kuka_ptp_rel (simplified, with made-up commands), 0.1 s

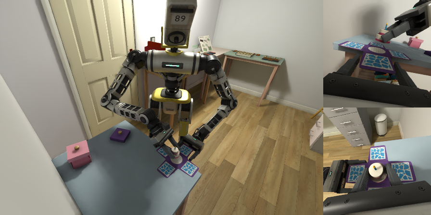R joints 44 25 -63 101 -129 52 -1, 461 54 47, 33 67 -67, 90 -44 0, 45. L joints -6 37 -42 100 -137 -20 -18, 411 98 -15, 81 -58 0, -58 -81 0, 88. Torso joints 376. Base. Camera 919 32 590, -83 -9 -55, -12 99 3

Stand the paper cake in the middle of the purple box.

R: PTP_REL {A1 -0.41, A2 -0.58, A3 -0.37, A4 -1.19, A5 -0.37, A6 -0.88, A7 -0.47}
R: GRIP(43.2)
L: PTP_REL {A1 -0.30, A2 -0.26, A3 0.31, A4 0.13, A5 0.07, A6 0.20, A7 -0.34}
L: GRIP(85.0)
